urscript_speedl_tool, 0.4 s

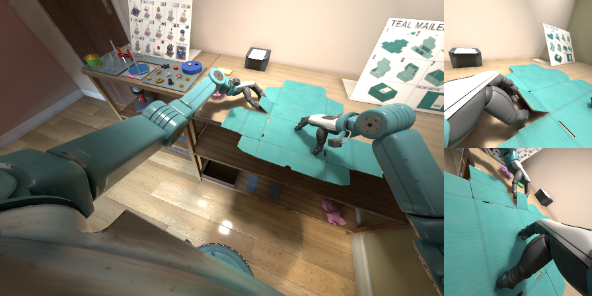R 306 415 336, 0 100 3, -25 -3 97, 96, tips 16 -10 123, 21 106 124, 4 105 125. L 164 410 539, 67 66 -35, -53 9 -84, 28, tips 15 -25 124, 21 -68 125, 4 -68 125. Base. Camera 1231, 0 81 58, 100 0 0

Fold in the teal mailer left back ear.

speedl(in_tool([0.000, 0.000, 0.000, 0.00, 0.00, 0.00]), a=5) # right
rq_move(0) # right
set_thumb([0.000, 0.000, 0.000]) # right
set_index([0.000, 0.000, 0.000]) # right
set_middle([0.000, 0.000, 0.000]) # right
speedl(in_tool([0.015, 0.009, -0.006, -0.17, -0.47, 0.28]), a=5) # left
rq_move(183) # left
set_thumb([0.000, 0.000, 0.000]) # left
set_index([0.000, 0.000, 0.000]) # left
set_middle([0.000, 0.000, 0.000]) # left
set_base([0.000, 0.000, 0.000])
